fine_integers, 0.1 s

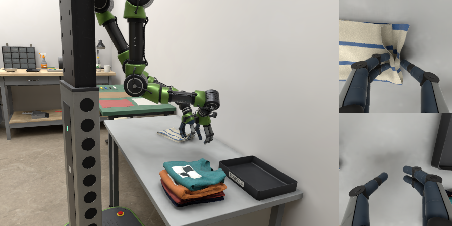R 398 -335 908, 18 0 -98, -3 -100 -1, 32, tips 0 -25 145, 12 24 146, -12 24 146. L 486 -90 823, 0 2 -100, 16 -99 -2, 21, tips 0 19 144, 12 -20 146, -12 -18 146. Base. Camera -447 -1231 1372, 55 79 -27, 83 -56 5
39798,-33478,90781,-31215,470,-2762,3177,0,-2487,14512,1152,2396,14628,-1151,2404,14649,48569,-9017,82296,-31075,-2438,45,2074,0,1879,14438,1151,-1967,14592,-1152,-1843,14573,0,0,0

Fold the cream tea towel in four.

39800,-33482,90785,-31214,471,-2758,3196,0,-2427,14520,1151,2344,14632,-1152,2360,14655,48551,-8825,82367,-30727,-2406,88,580,0,1041,14181,1151,-1270,14422,-1152,-1145,14428,-2,13,1
